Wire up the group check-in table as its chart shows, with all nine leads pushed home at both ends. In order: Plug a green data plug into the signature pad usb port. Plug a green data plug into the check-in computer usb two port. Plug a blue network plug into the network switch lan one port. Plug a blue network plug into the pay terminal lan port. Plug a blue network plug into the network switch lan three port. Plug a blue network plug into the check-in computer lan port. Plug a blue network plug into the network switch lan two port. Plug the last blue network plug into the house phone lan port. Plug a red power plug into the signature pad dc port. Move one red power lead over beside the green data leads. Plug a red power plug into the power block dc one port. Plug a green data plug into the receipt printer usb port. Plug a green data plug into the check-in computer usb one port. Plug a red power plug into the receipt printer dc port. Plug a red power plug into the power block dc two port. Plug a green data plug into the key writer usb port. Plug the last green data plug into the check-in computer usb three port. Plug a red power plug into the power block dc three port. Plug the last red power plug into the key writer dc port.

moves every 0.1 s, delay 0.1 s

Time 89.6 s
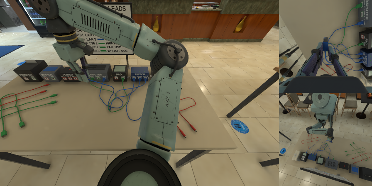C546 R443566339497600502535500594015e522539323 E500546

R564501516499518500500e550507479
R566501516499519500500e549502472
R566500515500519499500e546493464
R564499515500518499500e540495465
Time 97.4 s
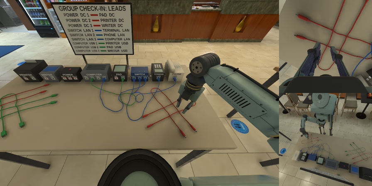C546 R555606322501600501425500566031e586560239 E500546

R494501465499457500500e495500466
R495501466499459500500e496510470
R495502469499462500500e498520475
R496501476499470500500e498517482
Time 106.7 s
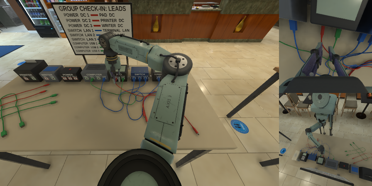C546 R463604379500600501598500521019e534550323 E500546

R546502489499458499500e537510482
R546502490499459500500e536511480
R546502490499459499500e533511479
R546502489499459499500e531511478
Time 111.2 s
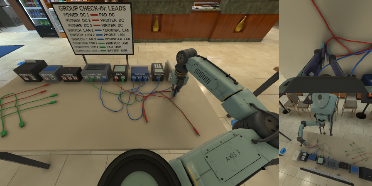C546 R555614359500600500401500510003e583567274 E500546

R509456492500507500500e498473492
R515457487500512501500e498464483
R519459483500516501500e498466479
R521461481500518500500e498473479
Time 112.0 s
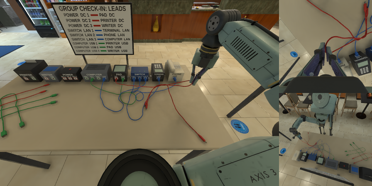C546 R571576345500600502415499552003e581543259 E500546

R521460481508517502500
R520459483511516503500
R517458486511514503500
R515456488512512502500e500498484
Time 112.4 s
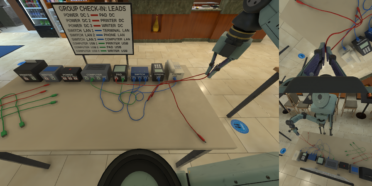C546 R579557338498598518430486570003e580539247 E500546

R511455491512509502500e501502491
R508453494513506502500e500499495
R505452497513504501500e499497500
R502453499513502501500e498496503
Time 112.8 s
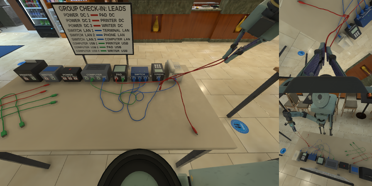C546 R583539335498594535438472573003e580539244 E500546

R500453501513500501500e498497509
R500452501513500500500e498498514
R500454501512500500500e498499518
R500463501510500500500e498499517
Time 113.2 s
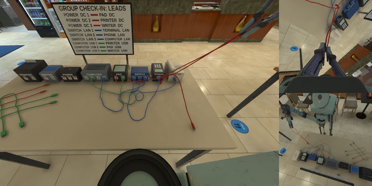C546 R583515335498584554439456566003e579537250 E500546

R500473501508500500500
R500486501
hold
hold
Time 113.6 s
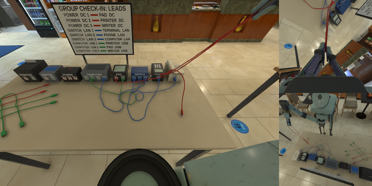C546 R583508335498580560439452562003e578536253 E500546

hold
hold
hold
hold
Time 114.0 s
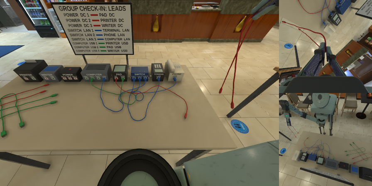C546 R583508335498580560439452562003e578536253 E500546

hold
hold
hold
hold
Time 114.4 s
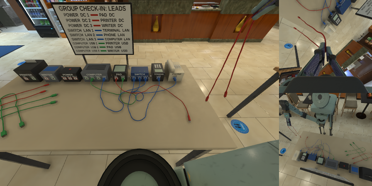C546 R583508335498580560439452562003e578536253 E500546

hold
hold
hold
hold
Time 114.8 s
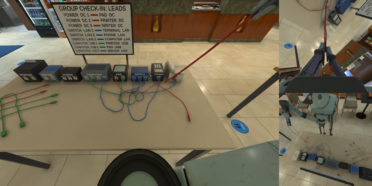C546 R583508335498580560439452562003e578536253 E500546

hold
hold
hold
hold
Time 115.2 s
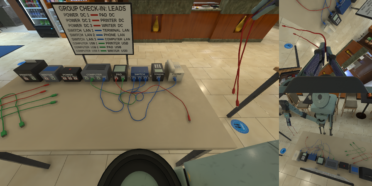C546 R583508335498580560439452562003e578536253 E500546

hold
hold
hold
hold
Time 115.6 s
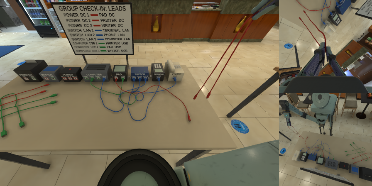C546 R583508335498580560439452562003e578536253 E500546

hold
hold
hold
hold
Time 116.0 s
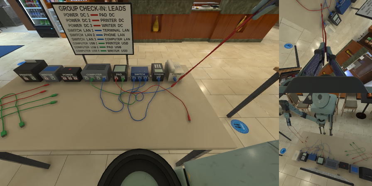C546 R583508335498580560439452562003e578536253 E500546

hold
hold
hold
hold
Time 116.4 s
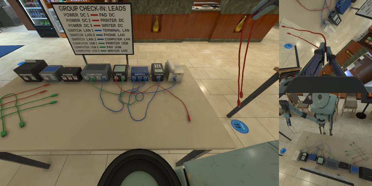C546 R583508335498580560439452562003e578536253 E500546

hold
hold
hold
hold
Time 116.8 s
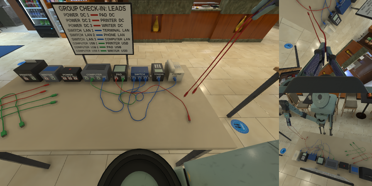C546 R583508335498580560439452562003e578536253 E500546

hold
hold
hold
hold
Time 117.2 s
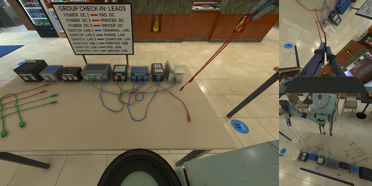C546 R583508335498580560439452562003e578536253 E500546

R495501499500499500500
R489501499500498501500
R482502498500496501500
R476503497499494501500e501501497
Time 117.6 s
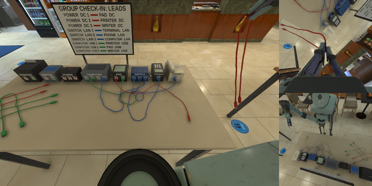C546 R578508335495580560437451560003e579538253 E500546

R470504496498492502500e500498493
R465504496498491503500e500499496
R458506495498490503500e500501499
R452507494497488503500e500501501
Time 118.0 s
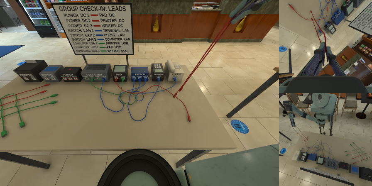C546 R565510333487581557432451554003e579537251 E500546

R446507493497486503500e500500507
R439507492496485503500e498498511
R433508491495483504500e496496513
R426509490495481504500e495496519
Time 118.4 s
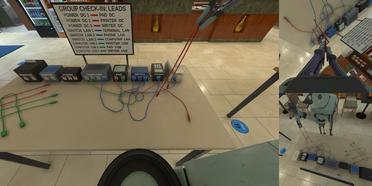C546 R541513330473583549424451542003e578537253 E500546

R424509488494481504500e493496526
R424508486493481504500e490497536
R426508485493481503500e487496540
R426510483493481502500e483493539
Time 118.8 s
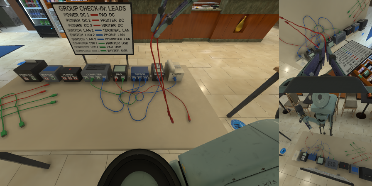C546 R507517325458585531417450524003e575535264 E500546

R429512483492483500500
R431515482492484499500e473496549
R431519482492485498500e467501557
R434523484493488496500e460503558
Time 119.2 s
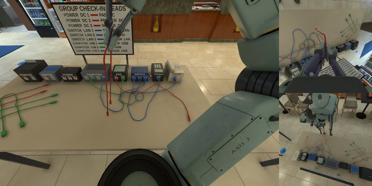C546 R476523318454588509412453508003e566532283 E500546

R437526484495489494500e452504556
R438530484496490492500e449501547
R438535484497492491500e444501542
R441537486499495490500e440505539
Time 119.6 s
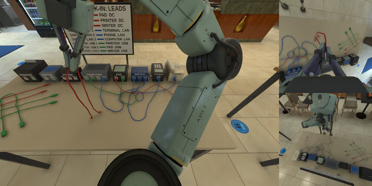C546 R445538310466594494406465496003e540532311 E500546

R443542487501496489500e439502530
R445546490502497489500e437505525
R447548492503498489500e436505519
R447550493504499488500e432507514
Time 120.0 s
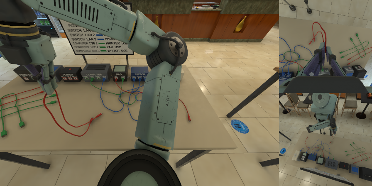C546 R420558306484599494402484490003e512534323 E500546

R447551495505500488500e430512510
R446554495505501489500e432513504
R448553495503501494500e442514499
R449551495502500499500e452519499
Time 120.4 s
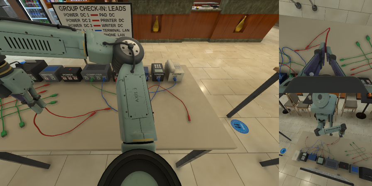C546 R400578304500600499400500490003e489538325 E500546

R451549495e457522498
R455546496e461521496
R459541497e465520494
R463536497e468519493
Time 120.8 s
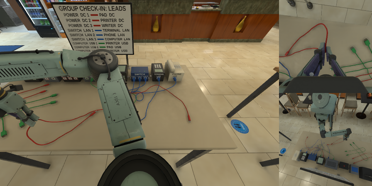C546 R380599302501600500401501490003e468547324 E500546

R468532497e473518493
R473527498e477516493
R478522499e481512493
R481518499
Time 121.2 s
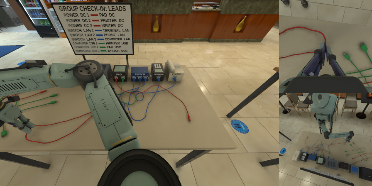C546 R367612300501600500401501490003e455554321 E500546

R486514499
R491510500500500501521
R496504500
hold
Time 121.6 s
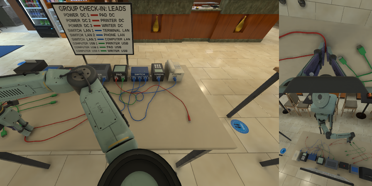C546 R362618300500600500401500490006e450558319 E500546

R499500500
hold
hold
hold
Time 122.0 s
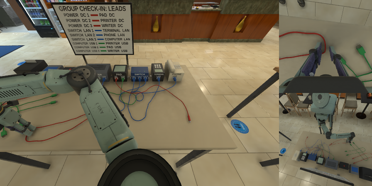C546 R361618300500600500401500490025e450559319 E500546

hold
R500485500500500500506
R500470500
R500467500e498482494
R500474500
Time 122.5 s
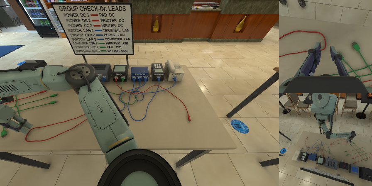C546 R361608300500600500401500490030e450554317 E500546

R500486500
R500496499
hold
R500500500
hold
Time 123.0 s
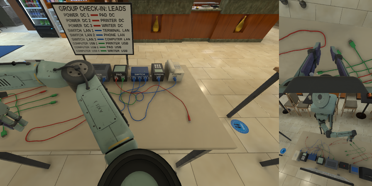C546 R361604300500600500401500490031e450552317 E500546

B500503500
B501509500
B501517500
B501523500
B501528499
